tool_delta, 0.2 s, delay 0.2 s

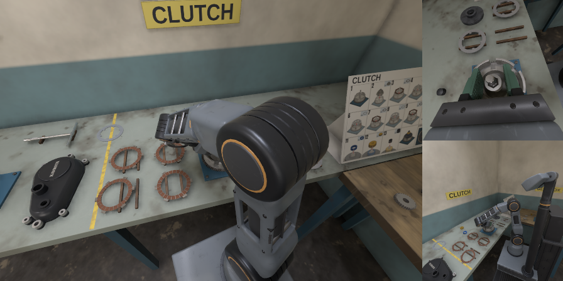R 39 431 407, 82 54 21, 25 -1 -97, 40. Base. Head -23 46. Camera 521, 0 72 70, 100 0 0

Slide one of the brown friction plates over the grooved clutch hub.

R504500497500500500503 B500500500
